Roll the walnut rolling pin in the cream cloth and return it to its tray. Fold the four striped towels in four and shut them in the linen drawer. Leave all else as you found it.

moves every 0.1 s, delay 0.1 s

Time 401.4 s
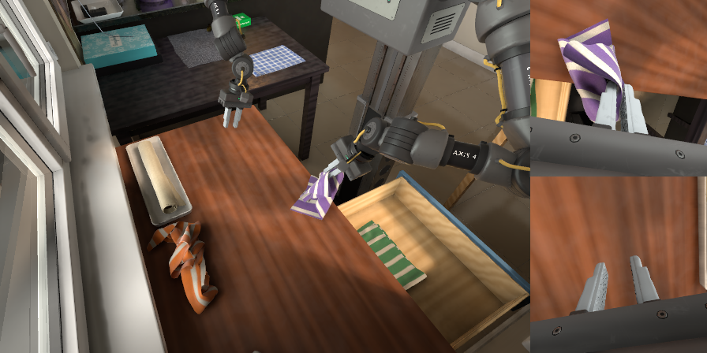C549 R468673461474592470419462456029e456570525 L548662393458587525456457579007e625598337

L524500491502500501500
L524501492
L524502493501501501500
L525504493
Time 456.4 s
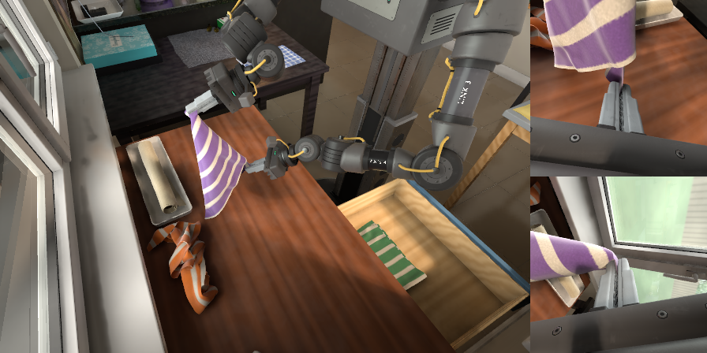C549 R455605393413542477464411473002e484589471 L487669405416554512514500599002e599622363

R498500502 L519486509500495496500
R498500502 L520484508500495495500
R498500503 L521483507500495495500
R498501503 L521482507500495495500
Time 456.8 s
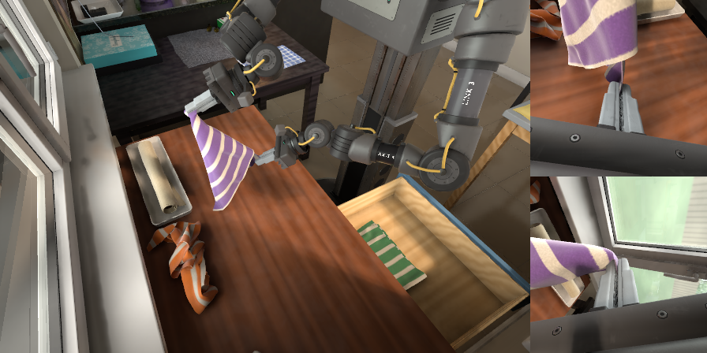C549 R454605393413543477464411473002e484590471 L494663409419559507508499600002e604623364

R498500502 L520482506499495495500
R498500501500499501500 L519482505499495496500e505502504
R498500501 L516484505500496496500
L514487504500496496500
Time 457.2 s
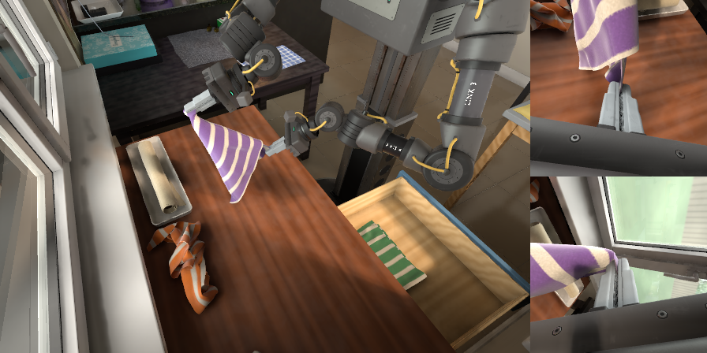C549 R453605394412542476465411472002e483590472 L502656411423563501501500600002e607624365

R499500501 L510491503500496496500
L507494502499497497500
hold
hold
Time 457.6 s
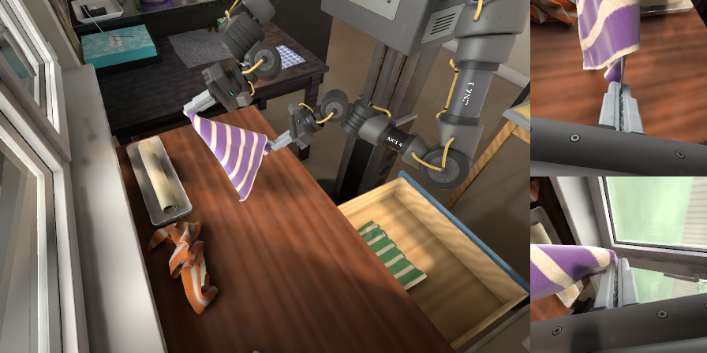C549 R453606394413542476465411472002e483590473 L506652412426567498497500600002e607625368

hold
hold
hold
hold
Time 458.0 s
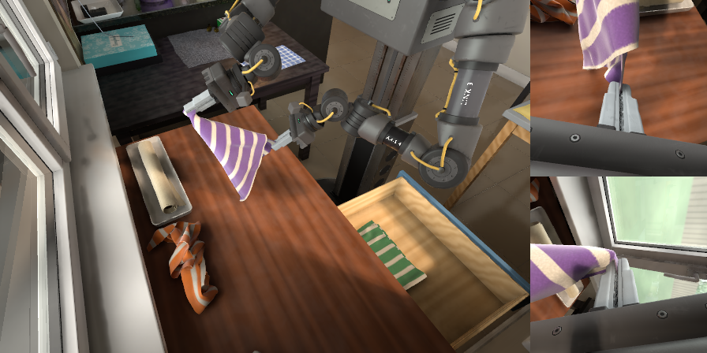C549 R453606394413542476465411472002e483590473 L506652412426567497497500600002e607626368

hold
hold
hold
hold
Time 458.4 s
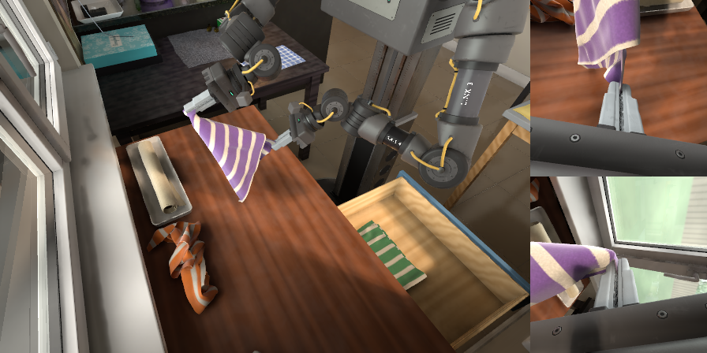C549 R453606394413542476465411472002e483590473 L506652412426567497497500600002e607626368

hold
hold
hold
hold
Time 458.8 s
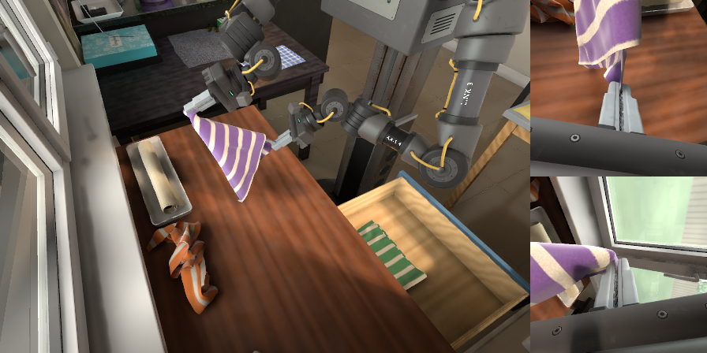C549 R453606394413542476465411472002e483590473 L506652412426567497497500600002e607626368

hold
hold
hold
hold
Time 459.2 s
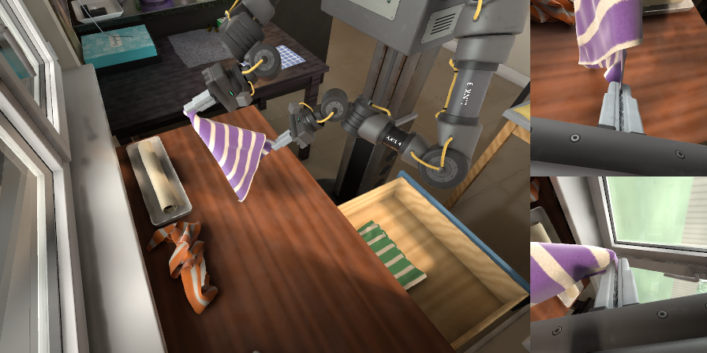C549 R453606394413542476465411472002e483590473 L506652412426567497497500600002e607626368

L496503500500500501500
L492506500500500502500
L486511501500500503500
L481515501500500504500
L475518502500501505500
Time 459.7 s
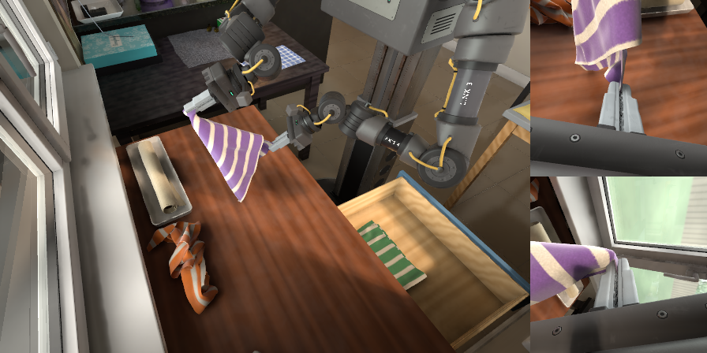C549 R453605394413542476465411472002e483590473 L503654412425566497497500600002e606626369

L473519502500501505500
L471520501500501505500
L471519500500501505500
L472516498500501505500
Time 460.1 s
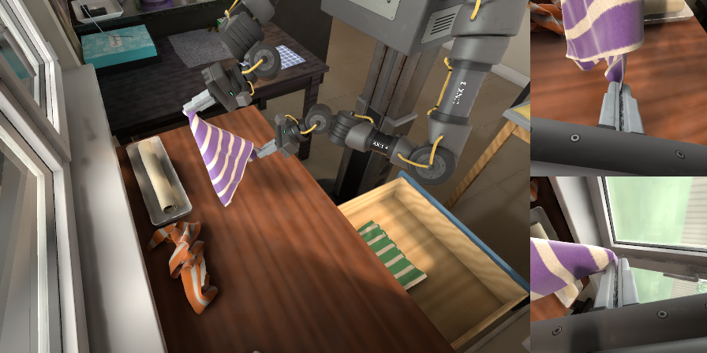C549 R453605394412542476465411472002e483589473 L493662413421561498498500600002e601627372

L474513497500501504500
R500499500497502499500 L476510495501502504500
R500499500494503498500 L477507494500503504500e484496498
R500500500491504497500 L477506492500503504500e484495496
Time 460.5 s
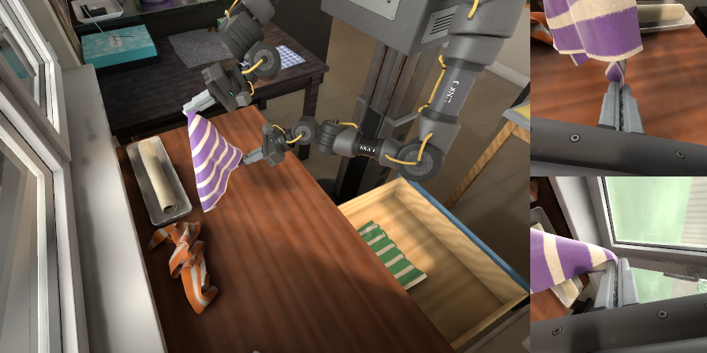C549 R453605394412542476464410474002e483589473 L483668412417556500499500600002e595627375

R500500500490505497500 L476505491500503503500
R500499500490505497500 L477505491501503503500
R501499500489505497500 L478505491500503503500
R501499500488506497500 L481504492500502503500
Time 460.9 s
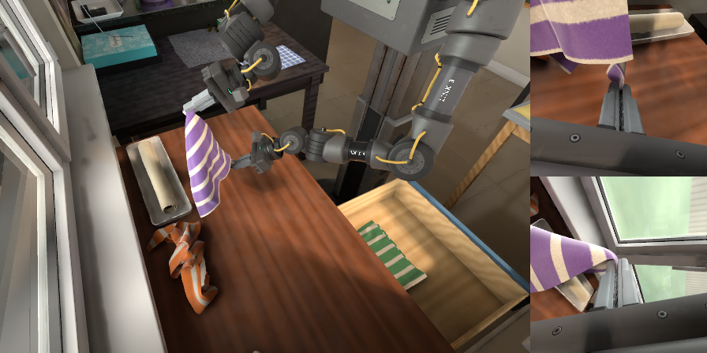C549 R453605394413542476459409488002e482589473 L473670408414552503504500600002e589626374

R500499500486507497500 L483503493500502503500
R500499500486507496500 L487502495500502503500
R500500500486506496500 L491502496500502502500
R501500499485507496500 L496501498
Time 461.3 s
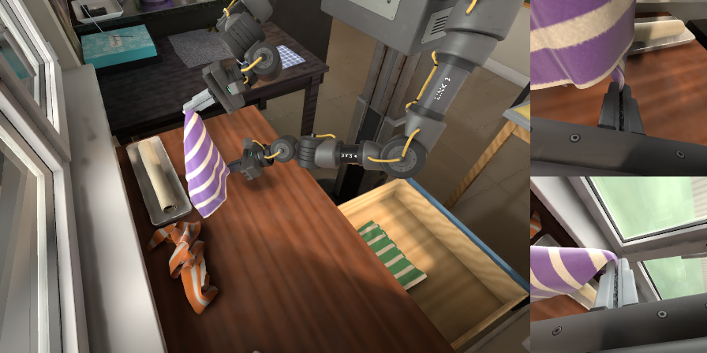C549 R453605394412542477455411508002e481589474 L466672405412548506507500600002e584624375

R501499499484507496500
R501498499484508496500
R501498500484508496500
R500499500483508496500
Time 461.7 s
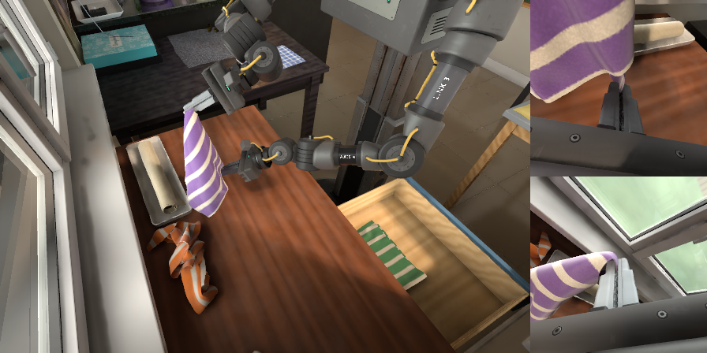C549 R453605394412542476452418531002e480588475 L465672405412547507508500600002e583624374

R500499500483508495500
R500499500483508495500
R501499499483508495500
R501499499482508496500
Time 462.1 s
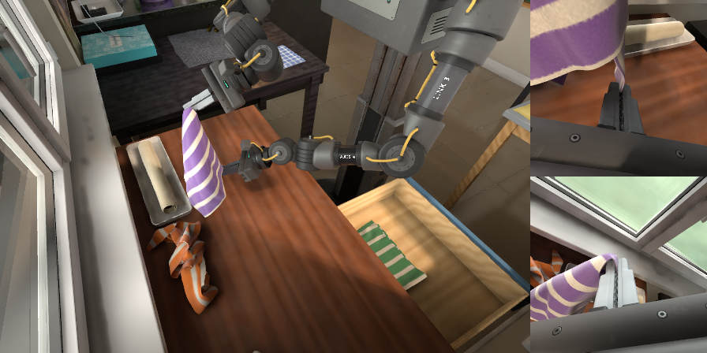C549 R453604394413542477452431555002e479588476 L465672405412547507508500600002e583624374

R501499499482508496500
R501499499482508495500
R501499499482508495500
R500499499482508495500
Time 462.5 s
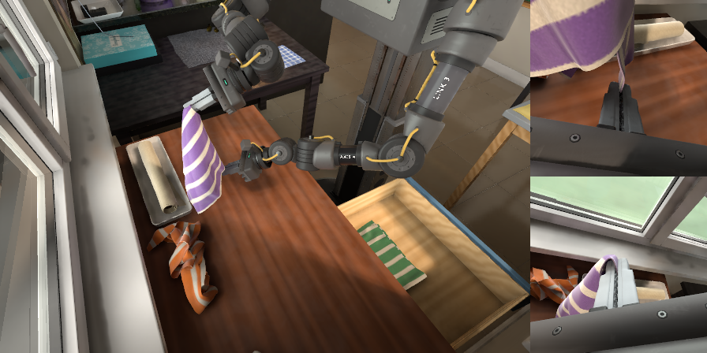C549 R454604393412542476456450575002e478586477 L465672405412547507508500600002e583624374

R500498500483508495500
R500498500483508495500
R501499500483508496500
R501499499483508496500
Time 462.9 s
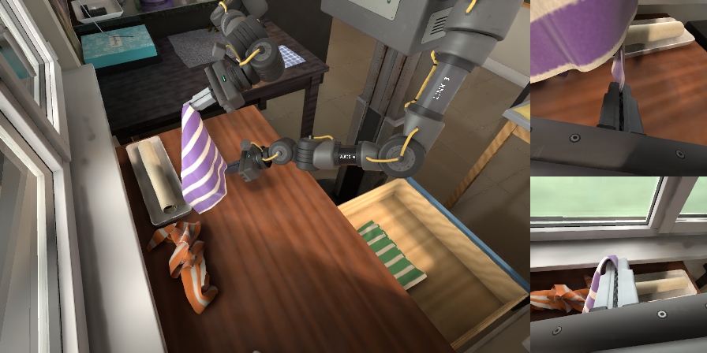C549 R454604393413543476462473589002e477586477 L465672405412547507508500600002e583624374

R501499499483508496500
R501499499484508496500
R500499500484508496500
R500499500485507496500
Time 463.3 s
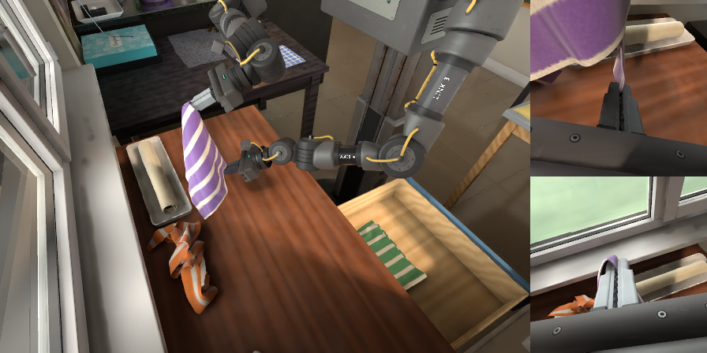C549 R454603393412542476472497596002e476584477 L465672405412547507508500600002e583624374

R500499500485507496500
R501498499486507496500
R501499499486506496500
R501499499487506497500
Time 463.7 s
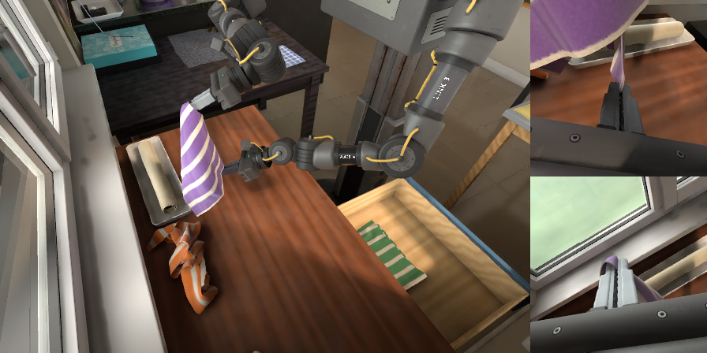C549 R454603392412542477483518597002e475584477 L465672405412547507508500600002e583624374

R500499500488505497500
R500499500489505497500
R500499500490505497500
R501499500490505498500
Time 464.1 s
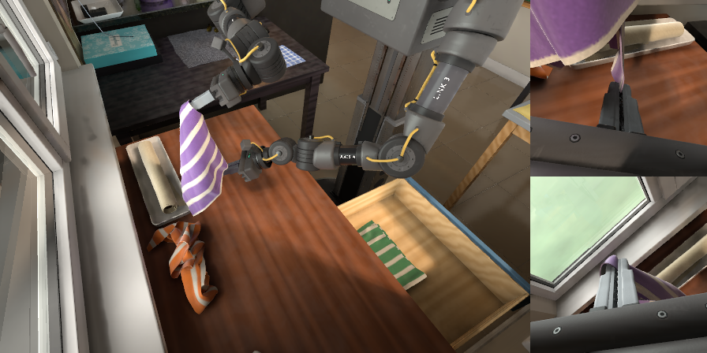C549 R454603392413542476491535593002e475583478 L465672405412547507508500600002e583624374

R501499500492504498500
R500499500495502499500
hold
hold
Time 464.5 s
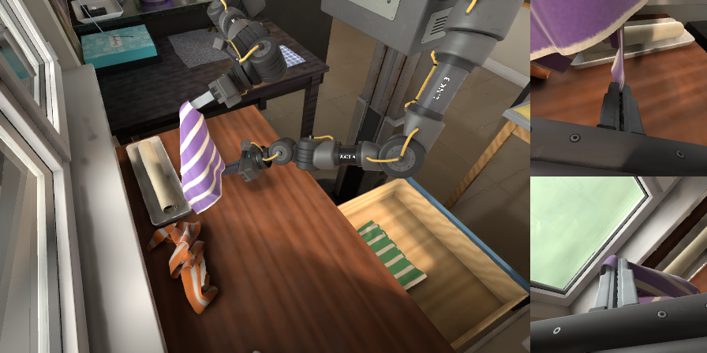C549 R454603392413543476497544590002e475583478 L465672405412547507508500600002e583624374

hold
hold
hold
hold
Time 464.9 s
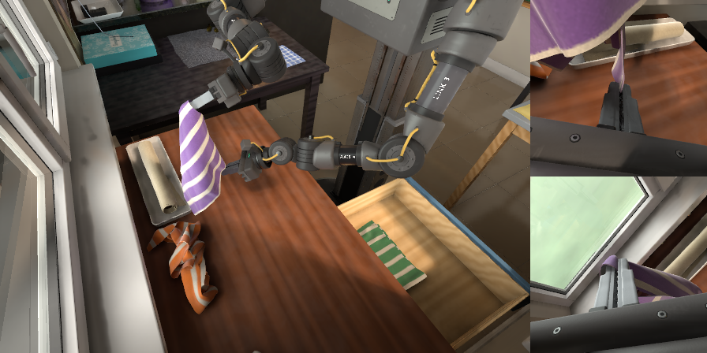C549 R454603392413542476498545589002e475583478 L465672405412547507508500600002e583624374

hold
hold
hold
hold
hold
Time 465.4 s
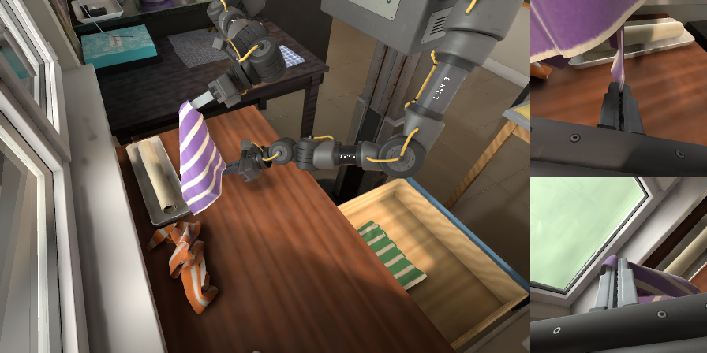C549 R454603392413542476498545589002e475583478 L465672405412547507508500600002e583624374

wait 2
R501500500 L499500501500499500500
L497500501500498500500
R501499499 L495500503500497500500
R501499498 L493499503500496500500
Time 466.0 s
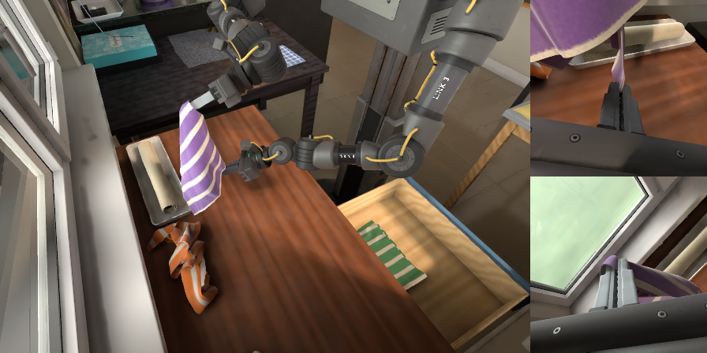C549 R454603392413542476498545589002e475583478 L465672405412547506506500600002e583624375

R501499497 L492499504500496500500
R502500497 L491499504500496500500
R502499496 L490498506500496500500
R502499496 L490498506500495499500
